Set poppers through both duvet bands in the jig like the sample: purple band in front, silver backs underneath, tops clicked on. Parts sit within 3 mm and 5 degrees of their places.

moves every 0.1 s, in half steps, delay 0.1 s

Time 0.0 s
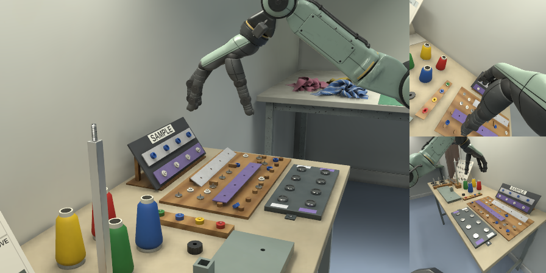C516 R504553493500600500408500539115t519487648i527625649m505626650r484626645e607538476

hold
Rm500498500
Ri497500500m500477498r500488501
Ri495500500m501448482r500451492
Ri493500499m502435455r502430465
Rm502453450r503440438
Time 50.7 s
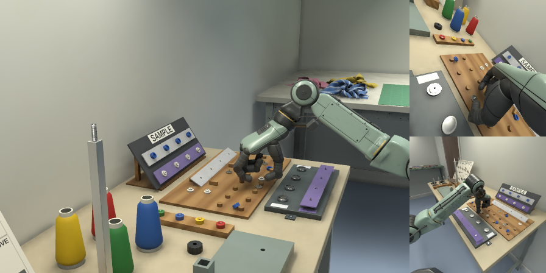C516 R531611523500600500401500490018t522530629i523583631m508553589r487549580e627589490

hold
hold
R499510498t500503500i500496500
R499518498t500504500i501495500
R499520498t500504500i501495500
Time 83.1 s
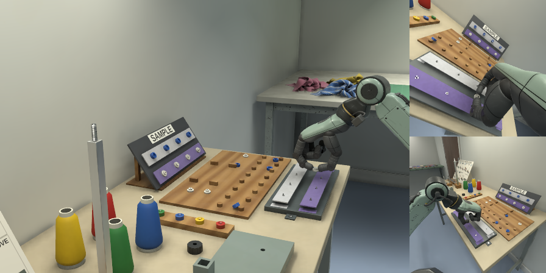C516 R570606529499600501413499549004t522537629i525568631m508553580r487550571e656597473

R508512498
R503504501
hold
hold
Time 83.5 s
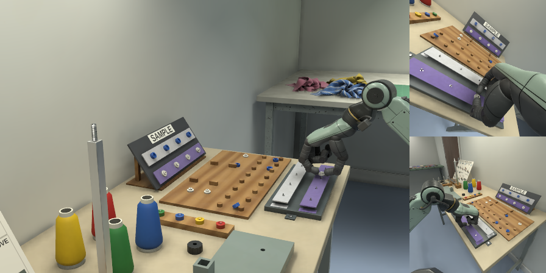C516 R573608528500600500413500549004t522537629i525568631m508553580r487550571e658597471

hold
R498504501
R498508501
R498510501
R500508500
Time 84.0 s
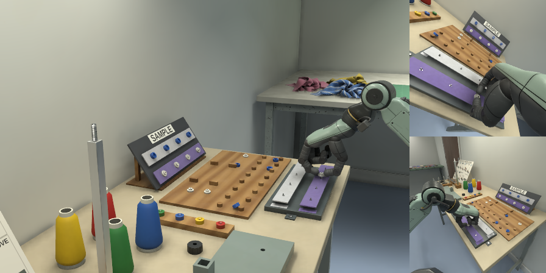C516 R573609528500600500413500549004t522537629i525568631m508553580r487550571e659597471

R500506500
R500504500
R500502500
hold
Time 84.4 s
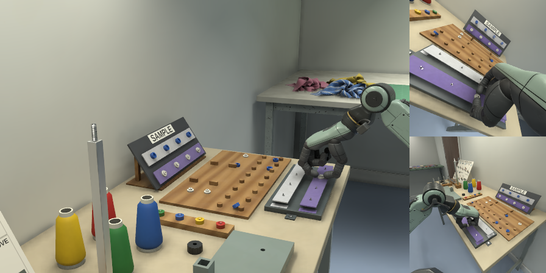C516 R573610528500600500413500549004t522537629i525568631m508553580r487550571e659597470

hold
R500504500t500502499i500498499
Rt500500501i500499500
Rt500499500i500501500
R500502500
R500498500t500498500i500502500
R498492501t500498500i500502500
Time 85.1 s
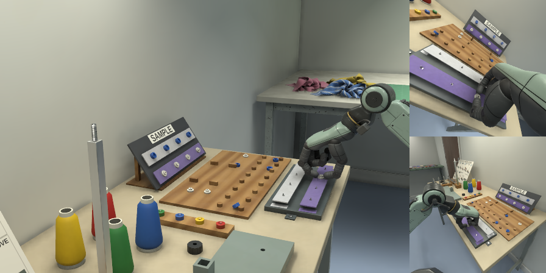C516 R573611528500600500413500549005t522537629i525569631m508553580r487550571e659597470

R495480507t500495500i499507500m500500502r500500502
R490474515t500493500i498511500m500499505r500499505
R476478533t500493500i498511500m500500506r500499506
R460488553500502500500t500497500m500500506r500499505
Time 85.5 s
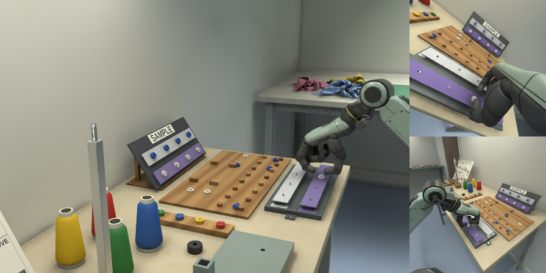C516 R572607530500600500413500549013t522532629i524576631m508553582r487549573e656597473

R448496568500506500500r500500503
R440498579500506500500t500502500m500500503r500500502
R437498583500506500500
R435498584501508502500r500500501
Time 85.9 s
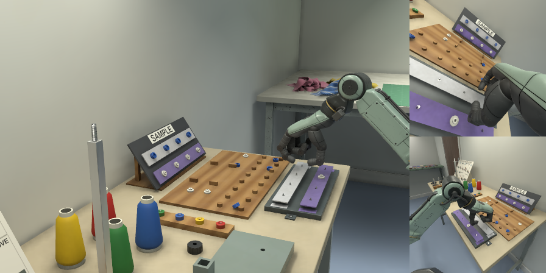C516 R561606544500600500414500552020t522529629i523582631m508553588r487549579e644594484

R435500586501508502500
R435500586501508502500
R435500586503508501500
R435500584503508501500
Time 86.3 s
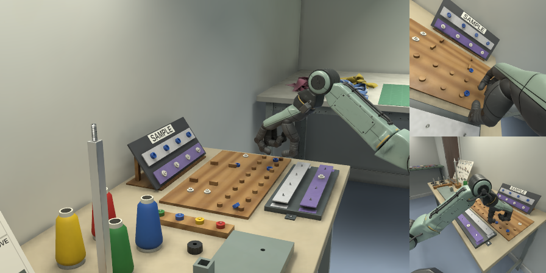C516 R545606565500600499418501557019t522530629i523582631m508553589r487549579e627585501

R438500580503506501500
R442500578503506501500
R452510564502506504500
R463520546502504504500
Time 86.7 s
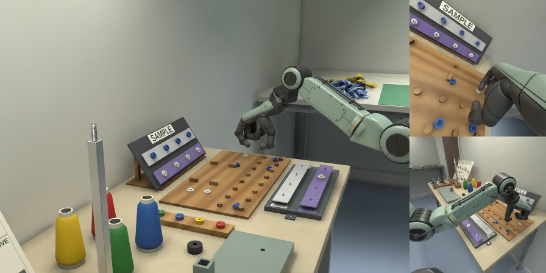C516 R533606580501600499420502561019t522530629i523582631m508553589r487549579e618577511

R480524526
R490522512503502501500
R499518503
R500506500
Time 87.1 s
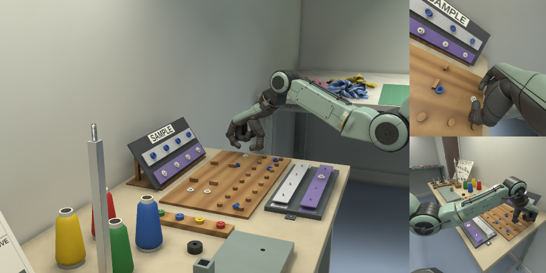C516 R528610587501600499422501562019t522530629i523582631m508553589r487549579e614573515

hold
hold
hold
R500510500t500503500i500496500
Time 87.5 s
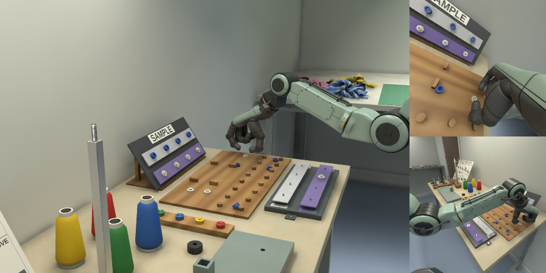C516 R528611588500600500422500562019t522530629i523582631m508553589r487549579e614573514

R502518499t501505500i501494500
R502520499
R500516500t500503500i501494500
R500510500i501495500
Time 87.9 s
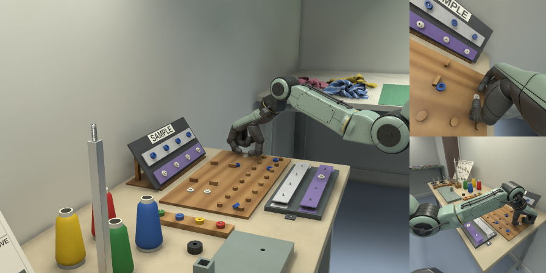C516 R528615587500600500422500562011t523534629i524577631m508553589r487549579e615574514

R500504500t500501500i501495500
Rt500503500i501495500
Rt500504500i500495500
Rt500504500i500495500
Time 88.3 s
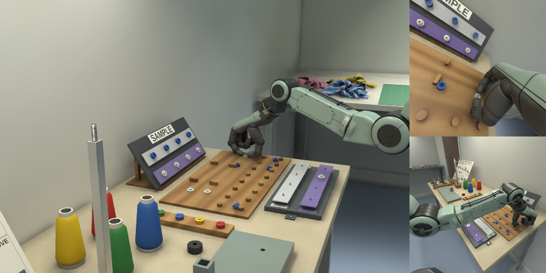C516 R528616587500600500422500562006t522537629i525570631m508553589r487549579e615574514

Rt500504500i500495500
Rt500500499i500498499
Rt500501498i501497497m500500497r500500497
R500500500m500499496r500500496
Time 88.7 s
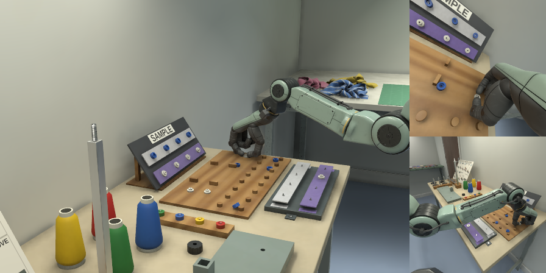C516 R528615587500600500422500562003t522538629i524568632m508553589r487549579e615574514

R500488500t500505498i501495498
R502474499m500500496r500500497
R510458493500502500500m500500496r500500497
R522452482500506500500
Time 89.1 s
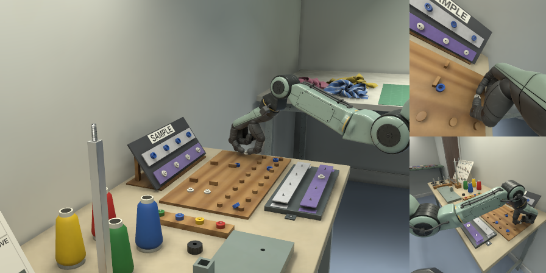C516 R528612587500600500422500563003t522537629i525568631m508552584r487549575e615574514

R544466463500508500500m500500497r500501497
R565484448500510500500
R578496437499512498500
R583500434499514498500
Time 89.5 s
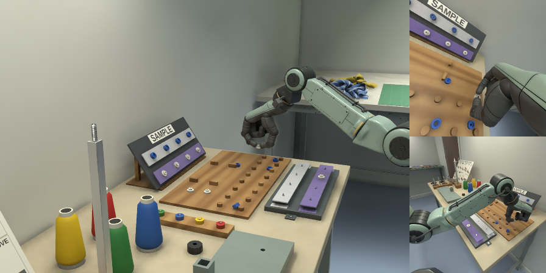C516 R539605578499600500426499568003t522538629i525568631m508552581r487550571e621580508

R583502434499514498500
R582504432499514498500
R584504431497514499500
R585502433496514497500
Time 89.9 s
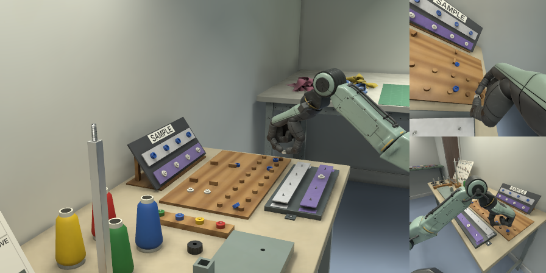C516 R560605562499600501435498576003t522538629i525568631m508552580r487550571e638592491

R579502436498514496500
R572504440499512498500
R563506449499508498500
R551508460499506498500
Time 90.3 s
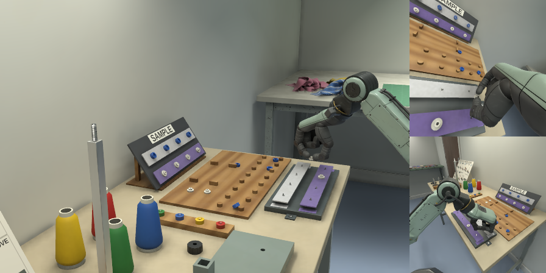C516 R574605550499600501442499581003t522538629i525568631m508552580r487550571e648595481

R533512473498504496500
R519516485498504496500
R508512494
hold
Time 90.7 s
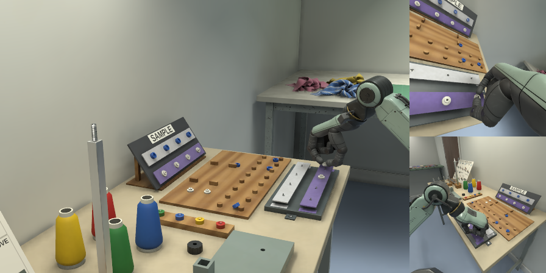C516 R581608545500600500445500583003t522538629i525568631m508552580r487550571e655596474

hold
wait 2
R500504500
R500508500
R500508500
